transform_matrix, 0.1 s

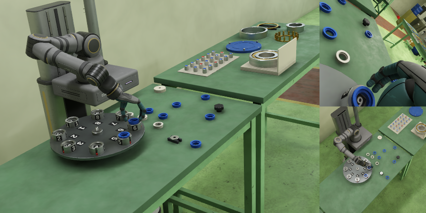R 453 -158 94, 0 0 -100, 70 71 0, 41, tips 13 12 104, 20 65 105, 6 65 105. Base. Camera 1504 -1183 783, -61 68 -41, 77 63 -9
matrix: -0.713 0.701 0.000 0.453 0.701 0.713 -0.002 -0.158 -0.001 -0.002 -1.000 0.094; gripper: 0.041; thumb: 0.013 0.012 0.104; index: 0.020 0.065 0.105; middle: 0.006 0.065 0.105
base: 0.000 0.000 0.000

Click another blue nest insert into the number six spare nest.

matrix: -0.713 0.701 -0.001 0.453 0.701 0.713 -0.003 -0.158 -0.001 -0.003 -1.000 0.097; gripper: 0.049; thumb: 0.013 0.008 0.104; index: 0.020 0.070 0.105; middle: 0.006 0.070 0.105
